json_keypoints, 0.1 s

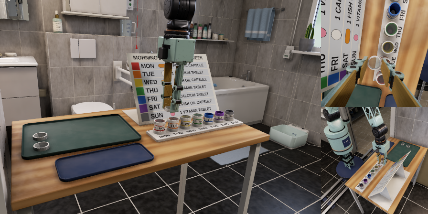R 757 -123 101, 1 1 -100, -100 0 -1, 41. Camera 52 356 356, 81 -50 -30, -51 -86 6
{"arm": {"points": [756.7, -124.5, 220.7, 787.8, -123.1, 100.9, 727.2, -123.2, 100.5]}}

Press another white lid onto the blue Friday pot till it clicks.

{"arm": {"points": [744.5, -178.7, 219.7, 770.4, -178.9, 99.8, 719.2, -178.9, 99.7]}}
